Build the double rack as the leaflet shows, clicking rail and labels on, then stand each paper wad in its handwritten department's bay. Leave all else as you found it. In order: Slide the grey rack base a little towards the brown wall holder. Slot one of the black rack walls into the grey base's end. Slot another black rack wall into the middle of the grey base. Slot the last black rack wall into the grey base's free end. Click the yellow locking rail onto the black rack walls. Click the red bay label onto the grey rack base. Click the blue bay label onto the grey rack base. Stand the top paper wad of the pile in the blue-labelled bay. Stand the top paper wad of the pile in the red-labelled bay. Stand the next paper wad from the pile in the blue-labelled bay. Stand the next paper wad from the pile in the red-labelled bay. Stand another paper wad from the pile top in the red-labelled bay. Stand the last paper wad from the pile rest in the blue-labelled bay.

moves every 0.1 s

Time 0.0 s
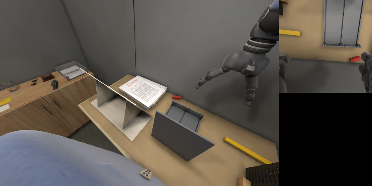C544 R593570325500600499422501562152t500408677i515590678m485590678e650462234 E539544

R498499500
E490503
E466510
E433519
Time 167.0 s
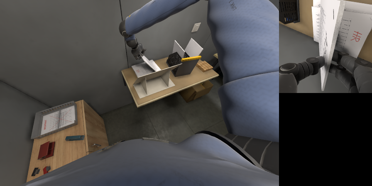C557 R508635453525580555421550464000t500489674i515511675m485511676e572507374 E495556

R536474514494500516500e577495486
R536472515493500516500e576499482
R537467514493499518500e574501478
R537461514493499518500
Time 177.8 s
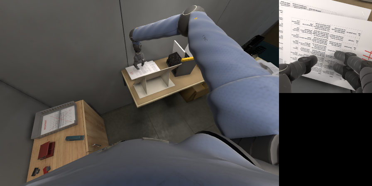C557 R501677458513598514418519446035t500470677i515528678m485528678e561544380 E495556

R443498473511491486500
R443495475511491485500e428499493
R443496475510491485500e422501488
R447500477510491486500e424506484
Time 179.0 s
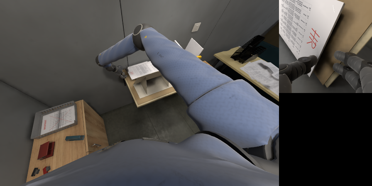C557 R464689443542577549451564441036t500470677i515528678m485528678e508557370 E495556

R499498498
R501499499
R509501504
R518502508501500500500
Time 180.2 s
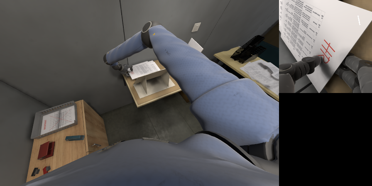C557 R477690449541576550451565442021t500479677i515524678m485521678e519556374 E495556

Rt500505500m500501500
Rt500506497i500493498m500495498
Rt500518491i500483494m500485494
R499499499t500529484i500473490m500474489
Rt500529483i500474489m500472487
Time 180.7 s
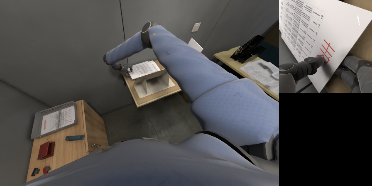C557 R477689449542576550451565442011t500485674i515520676m485518677e518556374 E495556

Rt500529484
R499497498t500528485i500477491m500474488
R499486498
R498471498498500503500e511476504
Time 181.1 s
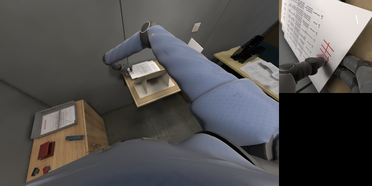C557 R477687449543574551452567443007t500487673i515517676m485516677e518555374 E495556

R499454497501502505500
R500442495506504508500
R502437494509505510500t500523488i500477490m500474487e528454505
R503435495510506510500
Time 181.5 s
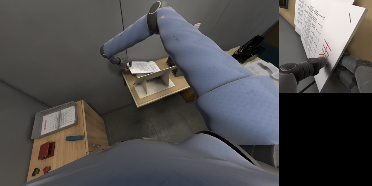C557 R477665448538574556443566451000t500491672i515515676m485514676e527536376 E495556

R504434496507506513500
R507436499504506517500t500524487m500475488e552457502
R510446503498504520500e558453498
R511457504492502521500t500526485i500483492e561453493
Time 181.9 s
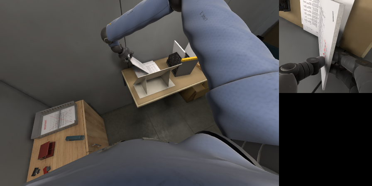C557 R480639448524578558425553460000t500490674i515512675m485512676e547515376 E495556

R510459504490501523500e569468493
R505456502489500524500e576484493
R504452502489500524500e576494491
R510446501490500521500e571496488
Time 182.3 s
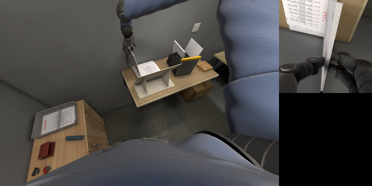C557 R482620448496589545412518456000t500489674i515512675m485510675e578503371 E495556

R518443499493500516500e562491484
R529443499496501510500i500483493m500479490e551486482
R538447500498501504500e543483480
R543449501499502502500e539482479
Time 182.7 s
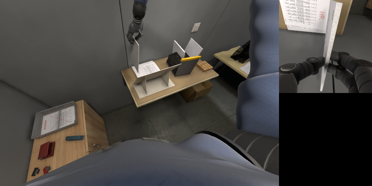C557 R493597448482590539410501456000t500489674i515512675m485510675e601496363 E495556

R544450501499502501500e536483478
R545450501499502500500e532484478
R545451501499502500500e530484478
R547453501500502500500e530486477
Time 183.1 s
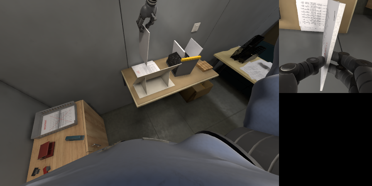C557 R513576449481590538409498459000t500489674i515513675m485511676e616488352 E495556

R550456501500502500500e530489477
R554464500499502501500e532494477
R558470501499503501500e533498477
R561478501e533503478
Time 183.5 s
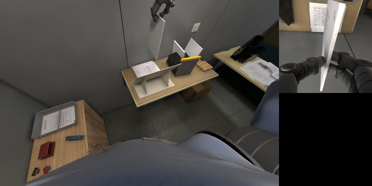C556 R537561450481590538408497462000t500489674i515513675m485511676e632484341 E495556

R563482501500502500500e533504477
R562486500500503500500e529500476
R561486500e526501477
R560485500500502500500e524505479
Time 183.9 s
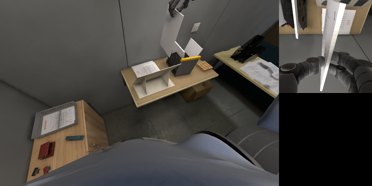C557 R565555451481590539407496465000t500489674i515513675m485511676e645484330 E495556

R561486500499502500500e523507481
R562486500500503500500e521507482
R563486500500503500500e519507483
R563489500500502500500m500478488e517508485
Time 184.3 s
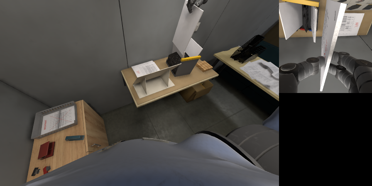C556 R593549452481590539405494468000t500489674i515513675m485511676e655487320 E495556

R562492500500502500500e515508488
R561504500500503500500e515512490
R557517500500503500500
R550528500500502500500
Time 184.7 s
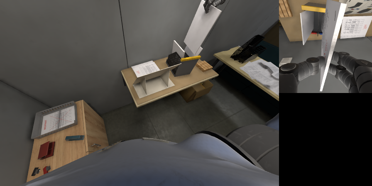C556 R621552453481590539405493471000t500489674i515513675m485510675e663492314 E495556

R541532500500502500500
R528525499500502500500
R515515498
R505505497
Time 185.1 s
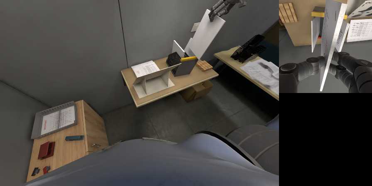C557 R634564453481590539404492473000t500489674i515513675m485510675e668500312 E495556

R499499497
R498497498
hold
R499498500
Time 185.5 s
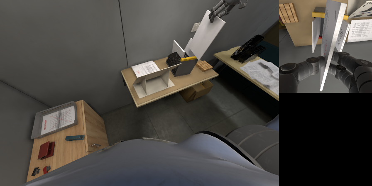C556 R635565453482590539404492473000t500489674i515513675m485510675e669500312 E495556

R496497509
R492496521500499499500
R487496536
R484496548500498498500
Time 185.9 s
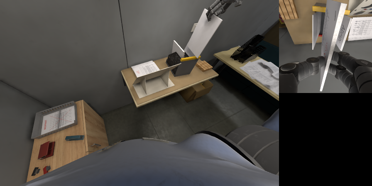C556 R632564463482590539404493472000t500489674i515513675m485511676e660498321 E495556

R484500547
R487506537501499499500
R493521519501499499500e484511522
R497537504e500520510
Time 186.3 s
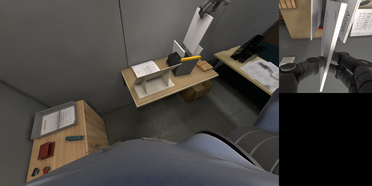C557 R628570479482591537405494469000t500489674i515513675m485510675e648498335 E495556

R500549495e511528503
R499556493e513531501
R497558494e511531503
R496558494e510533503
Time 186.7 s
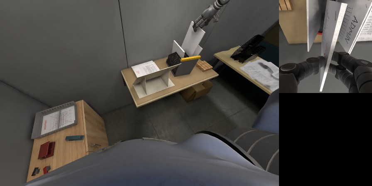C556 R627594479483591538405494469000t500489674i515513675m485510675e652509336 E495556

R495552495e507529503
R497543494e505524503
R499534494e503520503
R500531494e502519503
